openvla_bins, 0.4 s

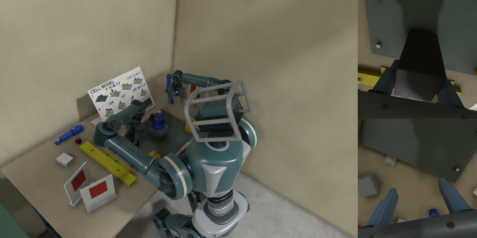R -26 -107 1516, -9 75 66, -100 -6 -6, 68. L -269 113 1264, -26 86 44, 80 45 -39, 55. Base. Camera 1029, 9 -75 -65

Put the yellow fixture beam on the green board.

128 128 128 128 128 128 157 128 128 128 128 128 128 190 128 128 128
